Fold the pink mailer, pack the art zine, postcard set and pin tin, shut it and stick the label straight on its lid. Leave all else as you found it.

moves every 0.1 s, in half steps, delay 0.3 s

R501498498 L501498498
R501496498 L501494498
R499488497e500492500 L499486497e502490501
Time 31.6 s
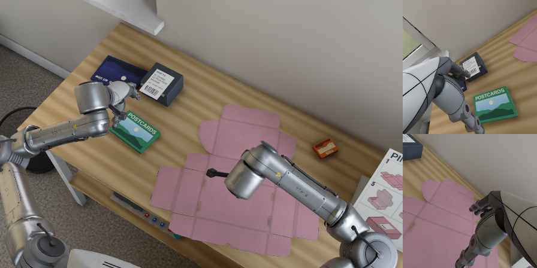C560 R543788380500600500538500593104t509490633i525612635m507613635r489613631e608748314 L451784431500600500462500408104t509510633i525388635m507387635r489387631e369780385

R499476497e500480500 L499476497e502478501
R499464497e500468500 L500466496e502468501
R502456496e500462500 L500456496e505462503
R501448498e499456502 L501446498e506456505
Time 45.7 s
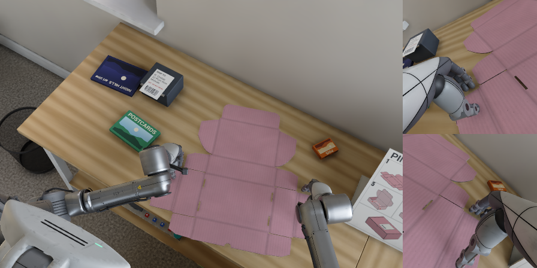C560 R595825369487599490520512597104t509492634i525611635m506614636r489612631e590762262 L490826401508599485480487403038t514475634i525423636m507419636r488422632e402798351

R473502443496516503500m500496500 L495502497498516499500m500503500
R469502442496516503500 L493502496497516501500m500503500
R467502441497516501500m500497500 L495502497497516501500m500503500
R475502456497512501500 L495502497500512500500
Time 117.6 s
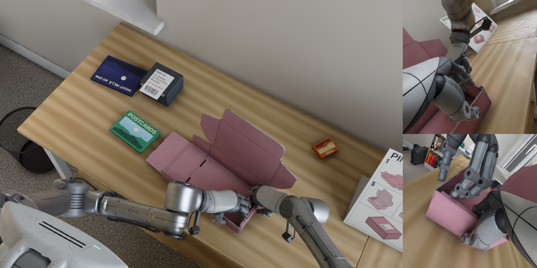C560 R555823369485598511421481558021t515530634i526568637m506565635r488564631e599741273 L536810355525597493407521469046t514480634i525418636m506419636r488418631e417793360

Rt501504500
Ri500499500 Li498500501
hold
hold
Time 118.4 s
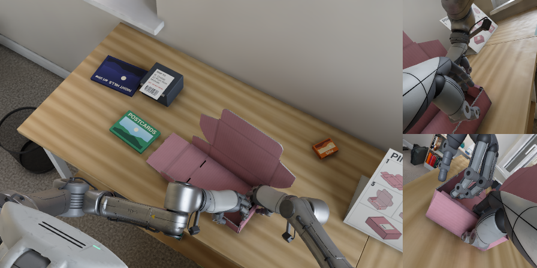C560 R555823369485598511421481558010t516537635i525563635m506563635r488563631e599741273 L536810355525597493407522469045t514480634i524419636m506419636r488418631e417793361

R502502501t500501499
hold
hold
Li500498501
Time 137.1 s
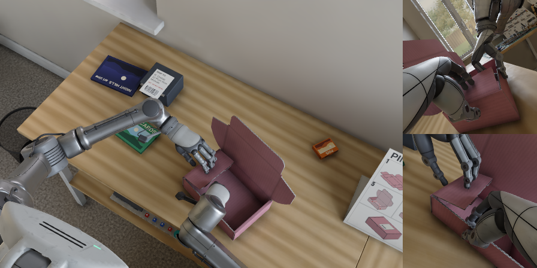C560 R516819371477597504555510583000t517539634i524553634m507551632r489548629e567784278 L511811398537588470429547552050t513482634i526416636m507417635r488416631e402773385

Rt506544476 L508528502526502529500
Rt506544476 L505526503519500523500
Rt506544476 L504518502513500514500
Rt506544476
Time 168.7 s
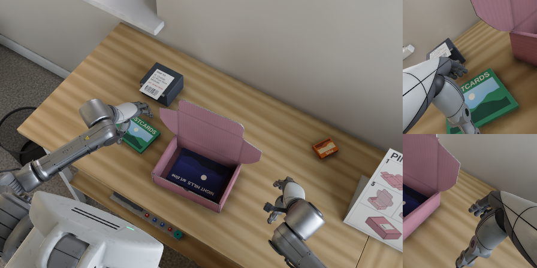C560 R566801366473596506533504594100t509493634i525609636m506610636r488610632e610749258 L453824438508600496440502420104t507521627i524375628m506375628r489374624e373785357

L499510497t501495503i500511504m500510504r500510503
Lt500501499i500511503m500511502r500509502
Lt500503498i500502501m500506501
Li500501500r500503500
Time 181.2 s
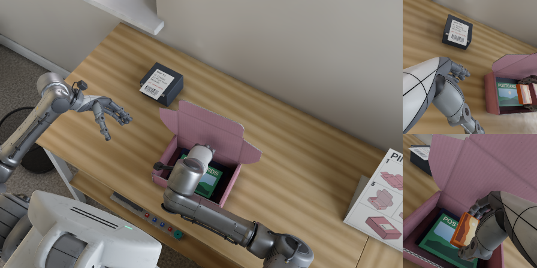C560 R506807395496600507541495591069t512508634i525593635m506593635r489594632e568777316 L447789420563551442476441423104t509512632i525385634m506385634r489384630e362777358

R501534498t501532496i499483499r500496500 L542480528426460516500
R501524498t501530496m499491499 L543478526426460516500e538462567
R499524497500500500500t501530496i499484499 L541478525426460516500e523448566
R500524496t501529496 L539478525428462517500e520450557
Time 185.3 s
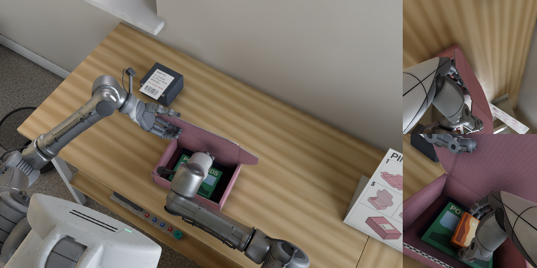C560 R506820396494600504541499591069t511507633i525592635m506593634r488593632e566780314 L491779418598500479497401485078t511499633i520402635m506409635r489410631e379780369

Rt502530497 L500518504525492495500i505511500m500511500r500511500
Rt502530497i499485499 L499518506518494496500i505511500m500511500r500505500
Rt502530497m500493501 L502516505i504510500m500505500r500505500
Rt502530497 L504514506507498499500i503511500m500503500
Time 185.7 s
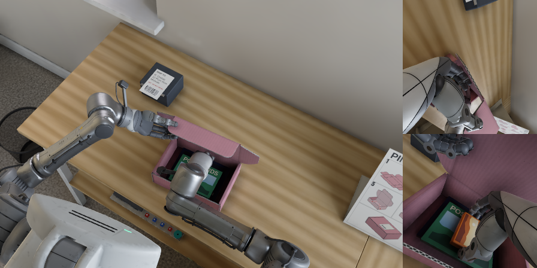C560 R506820396494600504541499591069t511507633i525592635m506593634r488593632e566779314 L490783418599500483495406467066t510500633i521414635m506421635r489422632e377786360

Rt502530497 L505510507t501488501i501501500r500502500
Rt502530497 Lt502470499i500508498m500506498
Rt502530497 Lt503453494i499515495m500510496
Rt502530497 L504506502t503454491i499517494m500510496
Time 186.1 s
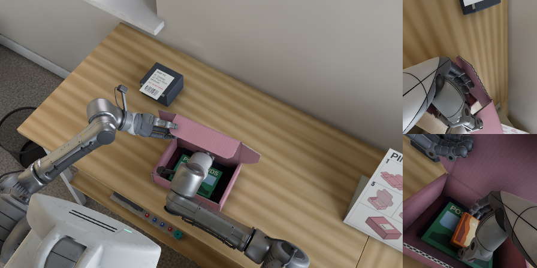C560 R506820396494600504541499591069t511507633i525592635m506593634r488593632e566779314 L490785418599500485494407463057t510499633i524425635m506427635r489427631e377787358

Rt502530497 Lt503460487i499516495m500511497r500501500
Rt502530497 Lt502473489i499516496m500516498r500504500
Rt502530497 Lt499489496i500511499r500507500
Rt502530497 Lt498495498i500508499m500508500r500510500
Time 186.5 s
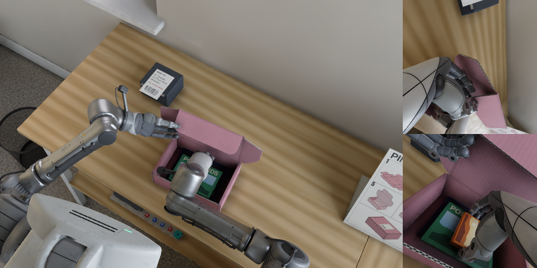C560 R506820396494600504542499591069t511507633i525592635m506593634r488593632e566780314 L491785419599500485494408462000t518457629i522442629m506439631r489427631e378788357

Rt502530497 Lt498499500i500504500m499505501r500511500
R502500501500500500500t502530497 L503500499500500500500t498502501i500501501m500502502r500511500
Rt502530497 L503500499t499497500i500504500m500503501r500511500
Rt502530497 Lt500495500i500505500m500501501
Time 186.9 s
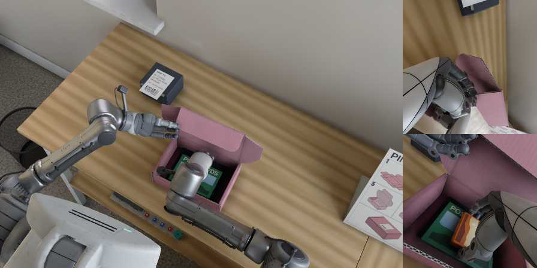C560 R506820396495600504541499591069t511507633i525592635m506593634r488593632e566780314 L490785419599500485494408461000t517461631i523446632m506450633r489439632e377788357

Rt502530497 Lt500493499i500505500m500503499
R501502494t502530497m500493499 Lt500492498
Rt502529497 Lt500493498i499505499
Rt502530497i499484499m500492499 Lt500497500i499503500m500501500
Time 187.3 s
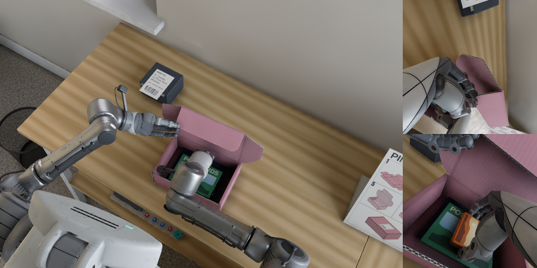C560 R506820397495600504542498591069t511507634i525592635m506593635r488593632e566780314 L490785419599500485494408461000t517462632i524448634m506451634r489448632e377788357

Rt502530497 L505502496t499499500i500502500m499500500
Rt502530497 L504502493497500501500t499501501i500501500m500499501
Rt502531496 L505504494t500502500
Rt502531496i499483498m500491499 Lt500501500i500498500
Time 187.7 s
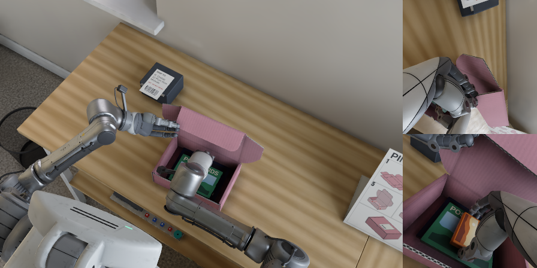C560 R506820397495600504541498591069t511507634i525592636m506593635r488593632e566780314 L490785419599500485494408461000t516463633i524448635m506452634r489449632e377788357

Rt502532496 Lt500501500m500499500
Rt502531496 Lt501493501i501486502m500487501r500489500
Rt502528497i499485499m499492499r500497500 Lt501495501i501484503m500484501
Rt502528497 Lt500498501i501484501m500483501r500486500
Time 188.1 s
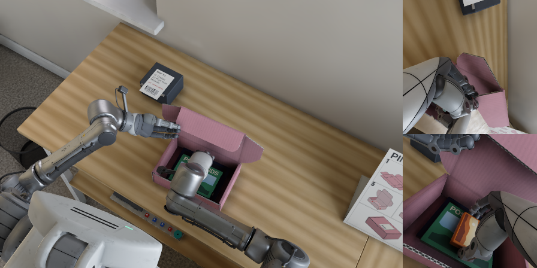C560 R506820397495600504541498591069t511507634i525592635m507593635r488593632e566780314 L491786419599500485494407462000t516467634i523451634m507451635r489449632e377788357

Rt502528497 Lt499504500i500488500m500488500r500488500
Rt502528497 L502498496t501495499i500501499m500502499r500499500
Rt502528497 L493484492t501496498i500501499m500502499r500500499
Rt502528497 L480470492502502501500t500498499i500499500m500499500r500498500
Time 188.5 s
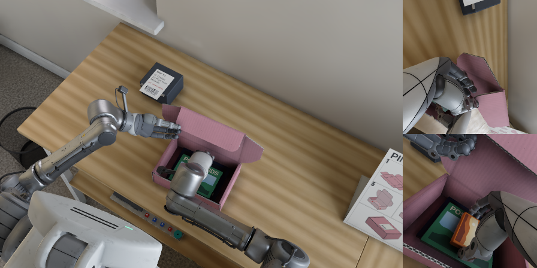C560 R506820397495600504541498591069t511507634i525592635m506593635r488593632e566780314 L491786419599500485494407463022t515469635i525431636m507430636r489431632e377788357

Rt502529497 L459474501505508503500t499505499i500492500m500492500r500492500
Rt502529497 L440490521512516504500t499510499i500490500m500490500r500490500
Rt502529497 L415512544526538507500t498513499i500489500m500489500r500489500
Rt502529497 L399524561541556508500t498512500i500489500m500489500r500489500e449426552
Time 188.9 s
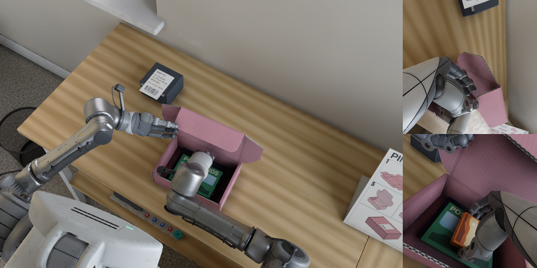C560 R506820397495600504541498591069t511507634i525592635m506593635r488593632e566780314 L484782418598502481494408460025t515470634i525429636m507428635r489428631e373785358

Rt502529497 L426522557551552506500t498511500i500489500m500489500r500489500
Rt502529497 L466518544559542503500t498510500i500489500m500489500r500489500
Rt502529497 L494518538566534502500
Rt502529497 L502518539568528499500
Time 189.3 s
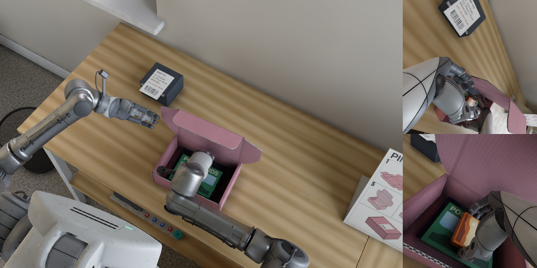C560 R506820397495600504541499591069t511507634i525592635m506593634r488593632e566780314 L467787429586517452480424438054t513484634i525414636m507414635r489414631e363772366

Rt502529497 L509518543570522495500t500501500
Rt502529497 L517520547569516493500
Rt502529497 L534522556565510488500
Rt502529497 L554524557556504486500
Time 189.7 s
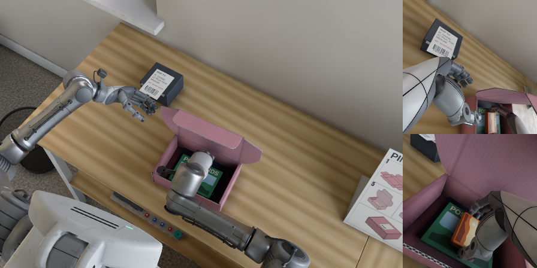C560 R506820397495600504541499591069t511507634i525592635m506593634r488593632e566780314 L467792437577538448465458416065t512490634i525409636m507409635r489408631e367773369

Rt502529497 L571520528539500491500
Rt502529497 L579512491521498495500
Rt502529497 L554506469508498497500
Rt502529497 L522502457
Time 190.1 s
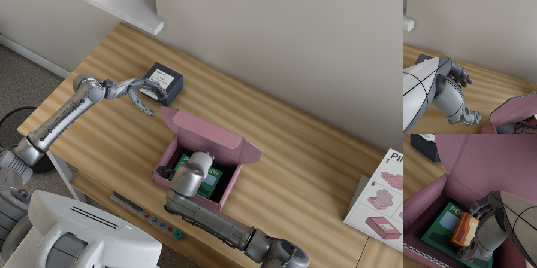C560 R506820397495600504541499591069t511507634i525592635m506593634r488593632e566780314 L477797448578550462458496409065t512490634i525409636m507409635r489408631e378779370

Rt502529497 L498498452
Rt502529497 L488496444
Rt502529497 L493496440
Rt502529497 L503496437
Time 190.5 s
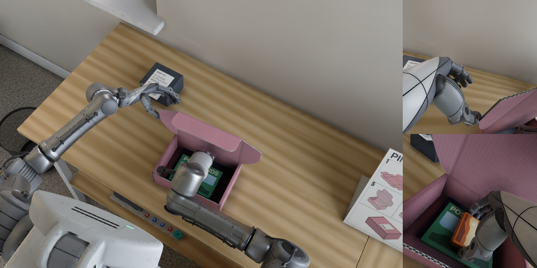C560 R506820397495600504541499591069t511507634i525592635m506593634r488593632e566780314 L483798441579551464459500409064t512489634i525409636m507409635r489408631e379783365

Rt502529497 L522492439
Rt502529497 L542490445t499504500
Rt502529497 L558488458498498499500t499506500
Rt502529497m501493499 L569486475498494499500t499506500
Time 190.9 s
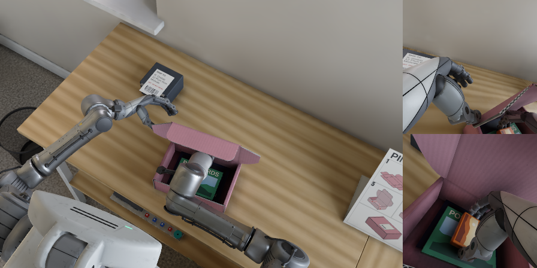C560 R506820396495600504541498591069t511507634i525592635m506593634r488593632e566780314 L483797428579551465459500409061t513485634i525409636m507409635r489408631e376787357

Rt502529497 L572484496500488500500t499505500
Rt502529497m501492499 L566488516500482500500
Rt502529497i499484499 L557490525501484498500t500500501
Rt502529497 L547492526501486498500t500497501
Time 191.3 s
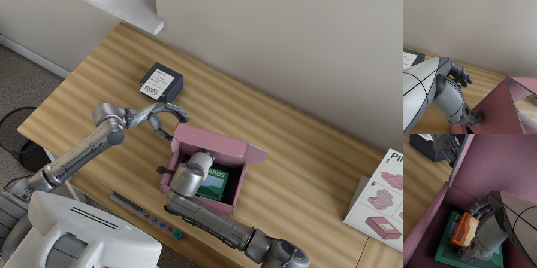C560 R507820397495600504542499591069t511507634i525592635m506593634r488593632e566780314 L497794425580551469464500407069t511493634i525409636m507409635r489408631e386793355

Rt502529497 L529496517t501496501
Rt502529497 L509498505t501494500
Rt502529497 L484498487500502500500t501494500
Rt502529497 L459498475500508500500t501493500
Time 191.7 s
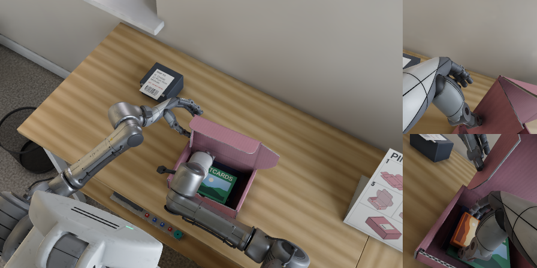C560 R507820397495600504542499591069t511507634i525592635m507593634r488594632e566780314 L505793429583550475471500404070t511495634i525409636m507409635r489408631e398795355

Rt502529497 L427498472500512500500
Rt502529497 L401494478500514500500e398466497
Rt502529497 L390484495500514500500t500501500e395452507
Rt502529497 L396476510498512499500t500502500e405446514
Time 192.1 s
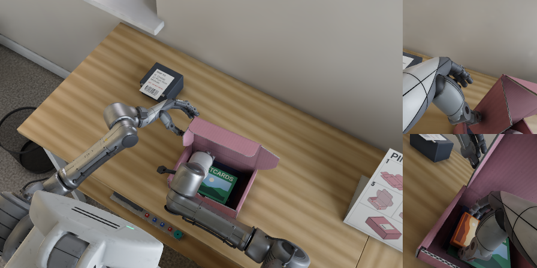C560 R507820397495600504542499591069t511507634i525592635m507593634r488594632e566780314 L496793425581550471466500406063t512487634i525409636m507409635r489408631e387793354

Rt502529497 L434480511
Rt502529497
Rt502529497
Rt503529497
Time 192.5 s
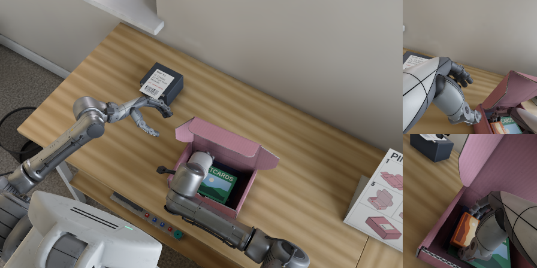C560 R506820397495600504542499591069t511507634i525592635m507593634r488594632e566780314 L476790426579550465459500409064t512489634i525409636m507409635r489408631e369784354

Rt503529497m499492499
Rt503529497
Rt503529497 L499498497
Rt503529497 L497498496
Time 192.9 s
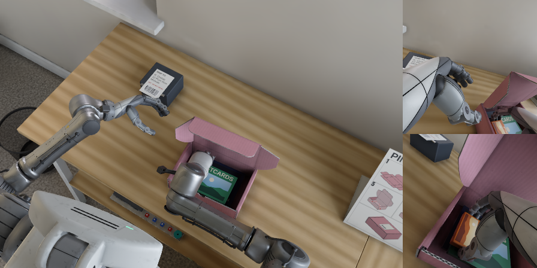C560 R506820397495600504542499591069t511507634i525592635m507593634r488594632e566780314 L476790426579550464459500409064t512489634i525409636m507409635r489408631e368784355

Rt503529497
Rt503529497
Rt503529497
Rt503529497
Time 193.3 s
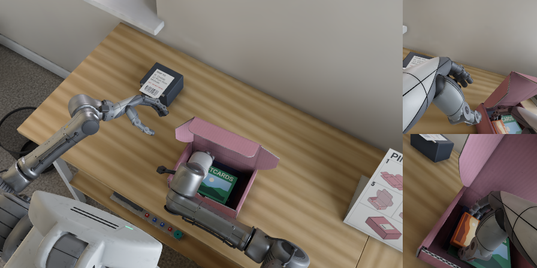C560 R506820397495600504541499591069t511507634i525592635m506593634r488594632e566780314 L475790426579550464459500409064t512489634i525409636m507409635r489408631e368784354

R499498497t503529497 L511502501
R499492497t503529497 L525508504
R507488495t503529497 L538514508502502501500
R518490491t503529497 L546518510
R531496484499500502500t503529497 L551518510
R546498476t503529497e538492474 L549520509
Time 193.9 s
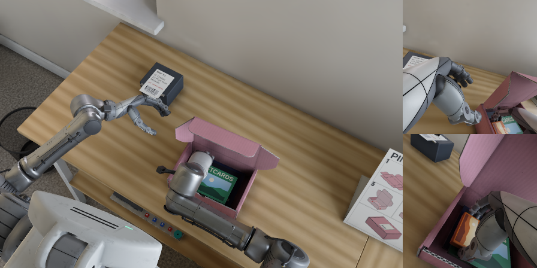C560 R506819397494600504541499591069t511507634i525592635m506593634r488594632e567779314 L479791427579550464459500409064t512489634i525409636m507409635r489408631e372785357

R551498475499502502500t503529497e542490470 L546516508
R548498477t503529497e535490471 L538514508
R533498483t503529497 L525510504
Rt503529497 L512504499
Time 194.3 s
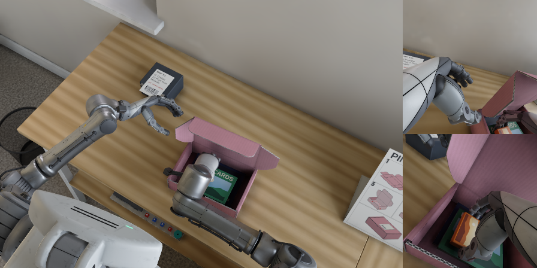C560 R514819393494600503542500591069t511507634i525592635m506593634r488594632e574778308 L489796429578550463458500409064t512489634i525409636m507409635r489408631e381788360

R502498496t503529497 L501498498
Rt503529497
Rt503529497
Rt503529497 L501498498
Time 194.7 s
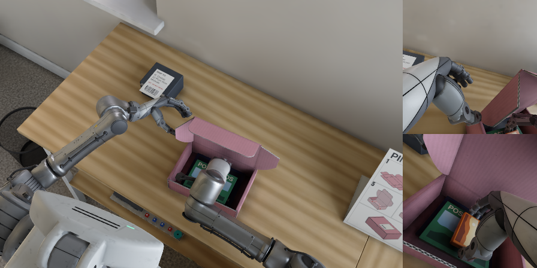C560 R520819390493600503542500591069t511507634i525592635m506593634r488594632e577778305 L494798430578550464458500409064t512489634i525409636m507409635r489408631e384788361

R501498498t503529497
R504498497t503529497
Rt503529497 L502496496
Rt503529497
Rt503529497 L501498498
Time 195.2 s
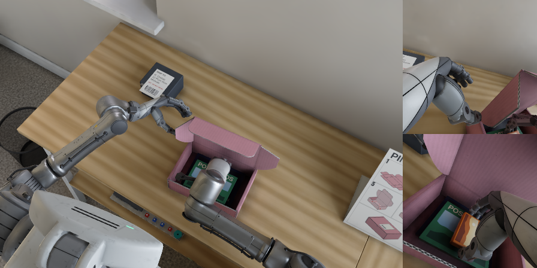C560 R520819390493600503542500591069t511507634i525592635m506593634r488594632e577778305 L494798431579550464458500409064t512489634i525409636m507409635r489408631e384788361

Rt503529497
R501500498t503529497
R500508500t503529497
R498518499t503529497
R498522499t503529497
R499530497t503529497 L501498494
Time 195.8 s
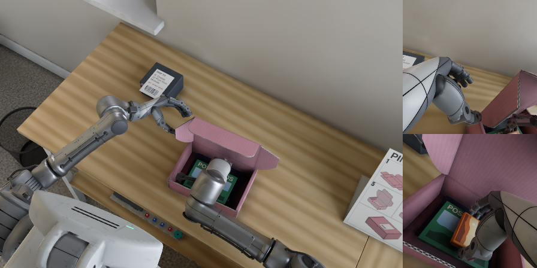C560 R520820391493600503542500591069t511507634i525592635m506593634r488594632e577778305 L494798431579550464458500409064t512489634i525409636m507409635r489408631e384788361

R500532496t502529497i499485499m501493501 L508498475
R500532496t502530497 L517498457
Rt502529497 L532494451
Rt502529497 L546490454
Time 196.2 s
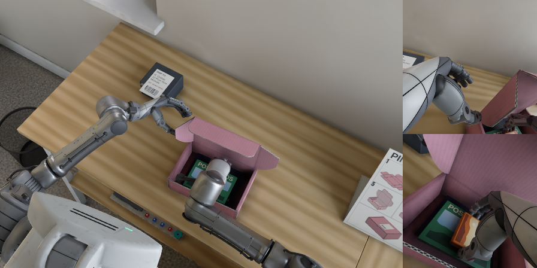C560 R520820391494600504542499591069t511507634i525592635m506592633r488593632e576778304 L494797429579550464458500409064t512489634i525409636m507409635r489408631e385789359

Rt502529497 L557486468498496499500
Rt502529497 L564486485498492499500t500501500
Rt502529497 L564488506500488500500
Rt502529497r500497500 L561488522500484500500
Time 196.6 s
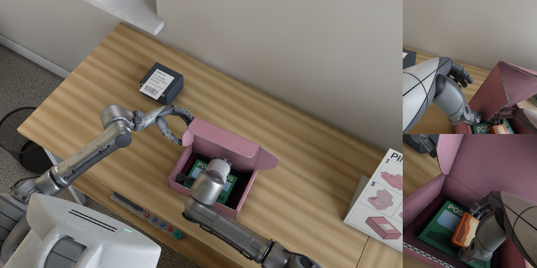C560 R520820391494600504542499591069t511506633i525592635m506592633r488593632e576778305 L501796419579550464459500409064t512489634i525409636m507409635r489408631e391794354

Rt502529497 L551492528500484500500t500500499
Rt502529498i499486499 L539496529502488501500t500499499
Rt502528498 L522498518t500497500
Rt502528498 L504498506
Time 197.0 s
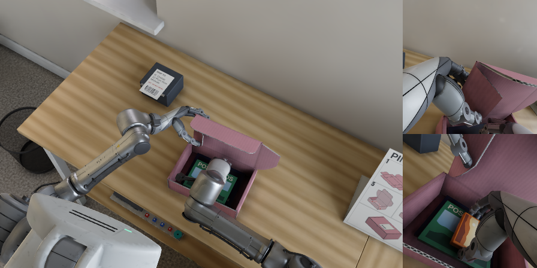C560 R520820391494600504543499591069t511506633i525591635m506592633r488593632e576778305 L515793422582550472468500405067t512492634i525409636m507409635r489408631e406797353

Rt502528498 L479500489500502500500t501496500
Rt502528498i499487499 L454500476500508500500
Rt502528498 L423498474500514500500t501496500
Rt502528498 L399494482498516499500
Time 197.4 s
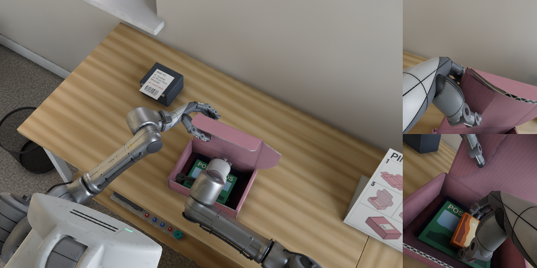C560 R520820391494600504543499590070t511506633i525591635m506592633r488593632e576778305 L517793424583550474470500405067t512491634i525409636m507409635r489408631e407797353

Rt502528498m500494501 L390484500498514499500t500499501
Rt502528498 L397478512500512500500t500501500
Rt502528498 L436484510t500502500
Rt502528498 L478492504
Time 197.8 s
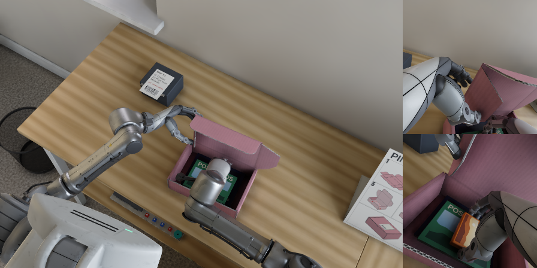C560 R520820391494600504543499590070t511506633i524591635m506592633r488593632e576778305 L499792419580550467462500408063t512487634i525409636m507409635r489408631e386793354

Rt502528498
Rt502528498
Rt502528498
Rt502528498
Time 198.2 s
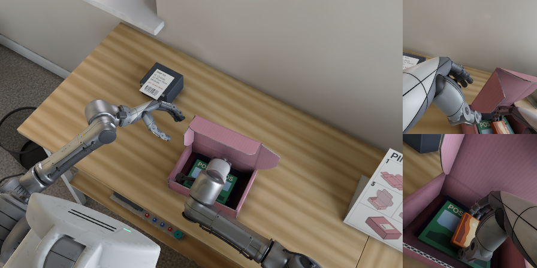C560 R520820391494600504542499591070t511506633i524591635m506592633r488592632e576778305 L488789421579550464458500409064t512489634i525409636m507409635r489408631e378788356

Rt502528498 L501502503
Rt502528498
Rt502528498
Rt502528498 L500500500
Rt502528498
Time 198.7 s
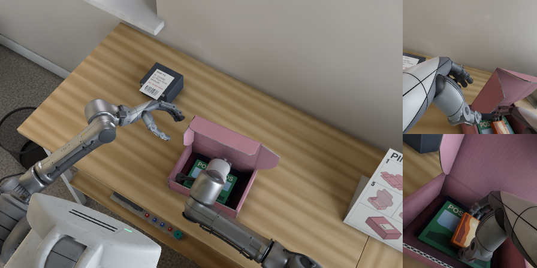C560 R520820391494600504542499591070t511506633i524591635m506592633r488592632e576778305 L488790421579550464458500409064t512489634i525409636m507409635r489408631e378788356

Rt502528498
R498530495t501514500i500494500m500497501r500498500 L494502486506498505500t499504500i500497500m500497500r500497500
R498526495t500501500i500499500m500499500r500499500 L480508460520498517500t499507500i500493500m500493500r500493500
R499522493t500499500i500501500m500501500r500501500 L466512435534496526500t498510500i500490500m500490500r500490500e477520434
R499514493i500501500 L458514420543494531500t498510500i500491500m500490500r500491500
R499488493t500499500i500501500m500502501r500502500e506494505 L458514416545494534500r500494500
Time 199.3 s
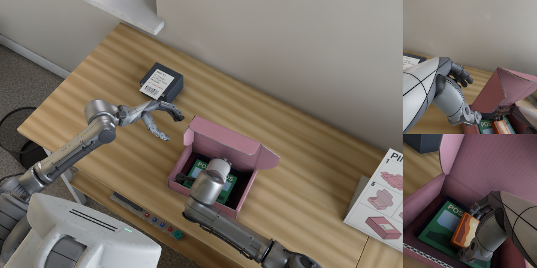C560 R520820391494600504542499591070t511505633i524591635m505591633r488592632e576778305 L487790419577554467459502409068t512491634i525407636m507407635r489406631e375789352

R500446496t500499500i500501500r500502500e511480517 L463514418544494536500
R505416494501500503500t499496499i500505500m500504500r500505500e518472518 L475514431539492533500
R512418486502500505500t499494500i500508500m500507501r500507500 L492514449534492531500
R538438461506500514500t499497500m501506501 L537516454527492530500
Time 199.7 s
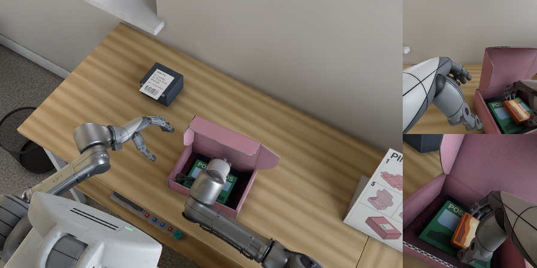C560 R520818391494600503542500591074t511503633i524593635m505594634r488594632e578777306 L477794404562578491461521411090t510502634i525397636m507396635r489396632e372795332

R581460425515500532500t500500501 L595516445524490528500
R619476404521500547500t500502501m501501501e608470290 L635514439518490527500e657544479
R641484404525500553500e600438266 L646512438507492526500e637522539
R647488423525498553500t500501500 L637514465495496527500e618498612
